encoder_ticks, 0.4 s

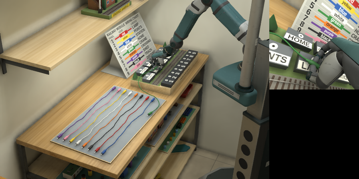R joints -19 45 109 -12 10, 593 204 882, -2 10 -99, 98 19 0, 1, tips 18 34 106, 19 56 108, 6 44 63. Torso joints 697. Base. Camera -1200 1541 2102, 71 -47 -52, -55 -84 0
1833,2565,3293,1908,2161,1,18,34,106,19,56,108,6,44,63,697,0,0,2048

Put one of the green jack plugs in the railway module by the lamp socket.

1825,2568,3282,1915,1975,0,18,36,105,19,54,106,6,44,65,697,0,0,2048
